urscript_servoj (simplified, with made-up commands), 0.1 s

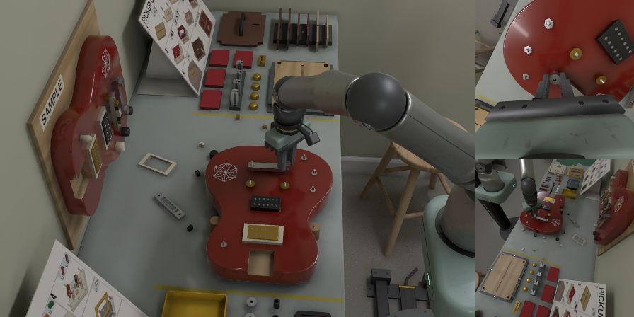R joints -22 45 -60 114 51 52 157, 465 -185 87, 0 0 -100, 68 73 0, 20. Torso joints 506. Base. Camera 458 931 1207, 8 -70 -70, -100 -10 -2
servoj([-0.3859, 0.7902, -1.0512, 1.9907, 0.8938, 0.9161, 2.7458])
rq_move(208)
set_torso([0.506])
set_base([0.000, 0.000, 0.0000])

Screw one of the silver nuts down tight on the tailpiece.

servoj([-0.3889, 0.7919, -1.0544, 1.9878, 0.8941, 0.9200, 2.7571])
rq_move(255)
